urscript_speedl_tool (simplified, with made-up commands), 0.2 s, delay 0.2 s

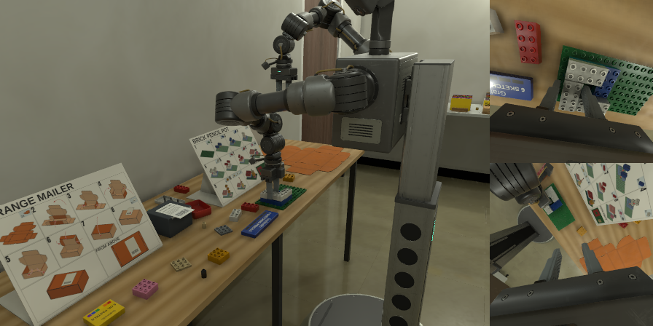R 154 231 1511, 0 100 0, -61 0 79, 39. L 96 587 1338, 0 100 0, 54 0 84, 41. Base. Camera 633, -1 32 95, 100 3 0

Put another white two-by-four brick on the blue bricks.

right: speedl(in_tool([0.000, 0.000, 0.000, 0.00, 0.00, 0.00]), a=5)
right: rq_move(164)
left: speedl(in_tool([0.000, 0.003, -0.069, 0.00, 0.00, 0.00]), a=5)
left: rq_move(159)
set_base([0.000, 0.000, 0.00])
